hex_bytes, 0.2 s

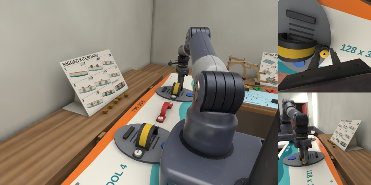R 298 422 1092, 0 100 0, -12 0 99, 36. Base. Camera 477, 1 42 91, 100 -3 0

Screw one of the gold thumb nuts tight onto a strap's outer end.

8037FC7FE804800274AC7800800800
